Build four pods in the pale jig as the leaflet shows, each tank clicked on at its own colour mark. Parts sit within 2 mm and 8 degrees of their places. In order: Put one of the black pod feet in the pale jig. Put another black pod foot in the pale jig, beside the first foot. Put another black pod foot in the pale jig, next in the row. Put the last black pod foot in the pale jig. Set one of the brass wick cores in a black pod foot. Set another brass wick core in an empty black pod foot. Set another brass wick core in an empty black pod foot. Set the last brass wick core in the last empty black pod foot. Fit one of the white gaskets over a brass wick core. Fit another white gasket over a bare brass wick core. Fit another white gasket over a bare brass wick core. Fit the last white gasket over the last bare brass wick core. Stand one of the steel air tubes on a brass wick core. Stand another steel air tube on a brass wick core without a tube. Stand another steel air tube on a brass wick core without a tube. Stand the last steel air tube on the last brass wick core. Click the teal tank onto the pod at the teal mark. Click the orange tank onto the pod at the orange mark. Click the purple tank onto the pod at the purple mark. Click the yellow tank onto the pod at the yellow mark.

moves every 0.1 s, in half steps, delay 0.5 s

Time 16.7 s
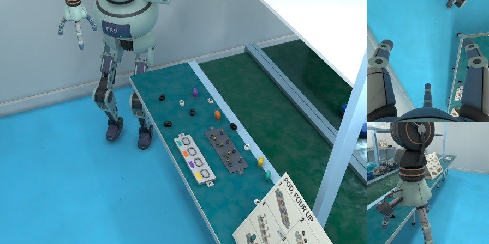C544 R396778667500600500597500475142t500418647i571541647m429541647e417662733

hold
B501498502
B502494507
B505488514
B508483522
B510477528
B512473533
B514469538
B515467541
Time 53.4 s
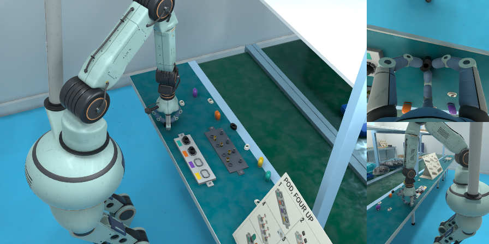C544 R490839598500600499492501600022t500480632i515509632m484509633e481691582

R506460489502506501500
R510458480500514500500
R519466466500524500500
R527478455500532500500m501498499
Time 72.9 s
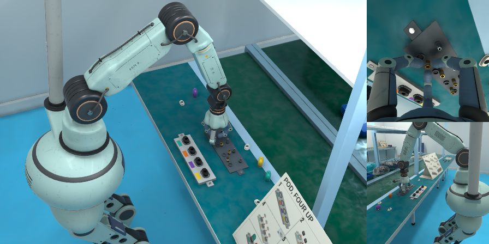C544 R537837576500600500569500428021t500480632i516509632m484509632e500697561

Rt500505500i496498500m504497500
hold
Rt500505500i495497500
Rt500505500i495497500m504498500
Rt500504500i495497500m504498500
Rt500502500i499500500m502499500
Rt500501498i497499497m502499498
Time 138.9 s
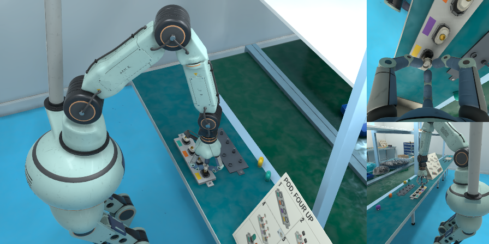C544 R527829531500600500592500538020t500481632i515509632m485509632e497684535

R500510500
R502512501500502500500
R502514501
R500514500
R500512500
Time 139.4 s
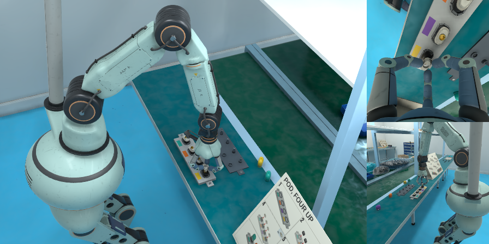C544 R527829531500600500593500537020t500481632i515509632m485509632e497685535

R500510500
R500506500
R500504500
hold
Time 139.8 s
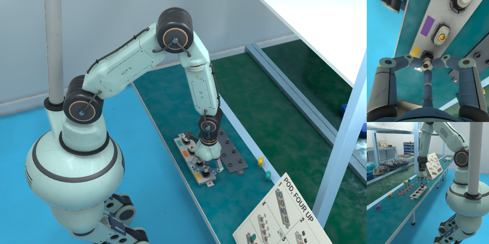C544 R527832531500600500594500535020t500481632i515509632m485509632e499687535

hold
Rt500501500
Rt500501500
Rt500499500i501501500m499501500
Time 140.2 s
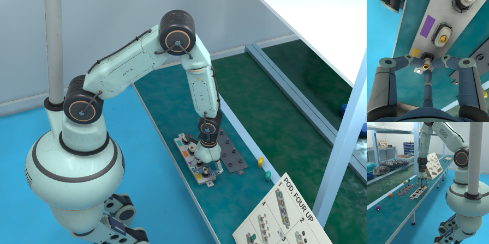C544 R527834531500600500594500535020t500480632i515509632m485509632e500688535

Rt500496500i503502500m497502500
Rt500494500i505503500m495503500
Rt500496500
Ri503502500m497502500
Ri502501500
R500498500
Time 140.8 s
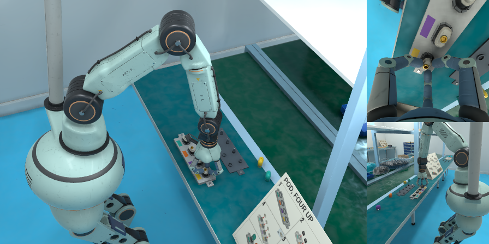C544 R527834531500600500594500535021t500480632i516509632m484509632e500688535

R500490500
R500482500
R500474500
R502472504
R506480518
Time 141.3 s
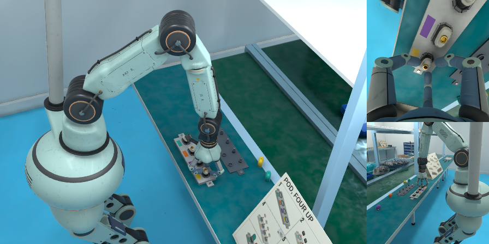C544 R527834531500600500594500535032t500475632i521512632m479512632e500689535

R510492536
R520498559
R527500579
R530500592
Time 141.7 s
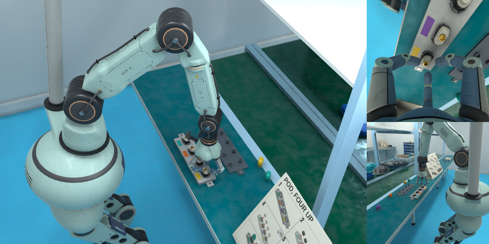C544 R527831531500600500594500535033t500475632i521512632m479512632e498686535

R532500599
R532500602
R532500602
R532500599
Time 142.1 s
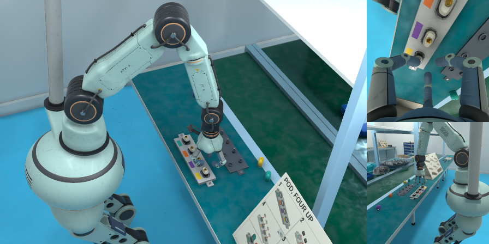C544 R530828538500600500594500535033t500475632i521512632m479512632e496685539

R530502595
R525506578
R520512559
R512514537
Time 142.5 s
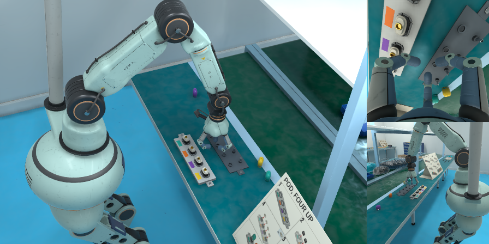C544 R537828559500600500594500535033t500475632i521512632m479512632e497688550

R506510518
R503506505
hold
hold
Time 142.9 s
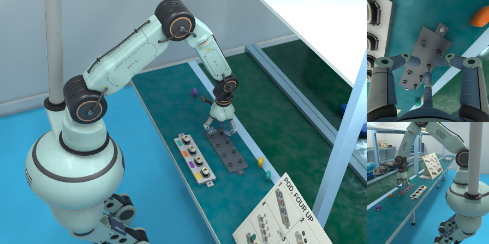C544 R543828579500600499594500535033t500475632i521512632m479512632e498693560

hold
R499502502t500506500i496497500m504498500
R499504502
R500508500i496498500m504498500
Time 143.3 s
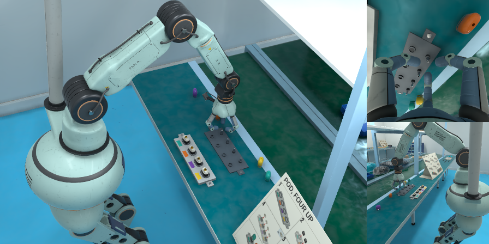C544 R545831584500600500594500535033t500475632i521512632m479512632e499697563

R500510500t500503500i496498500m504498500
R498512499t500499500i499499500m501499500
R498512499t500499500i499499500m501499500
R500514500t500500499i499499500m501499500
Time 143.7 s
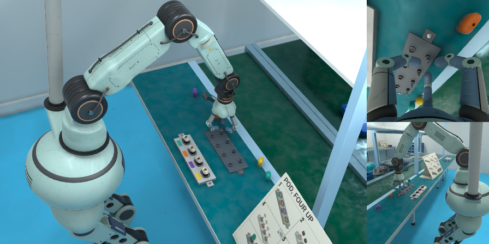C544 R545831584500600500594500535028t500478632i520511633m481511632e499697563

R500514500t500501500
R500512500t500502500
R500510500t500501500i499499499
R500508500t500500501i499500500
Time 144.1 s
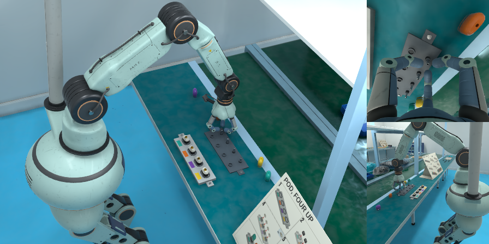C544 R544833584500600500594500535021t500481632i516509633m484509632e500698564

R500506500t500501500i498500499m501499499
Ri499500500
Rt500501500i501500500m500500501
Ri501500501
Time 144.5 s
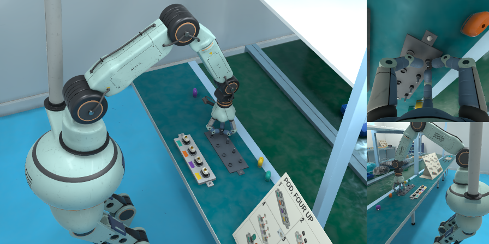C544 R544836584500600500594500535019t500482632i515508632m485509632e501700564

hold
Rt500505500i496498500m504498500
Rm505497500
Rt500505500i495498500m505497500
Rt500504500i496498500m505497499
Rt500504500i496497500m505497499
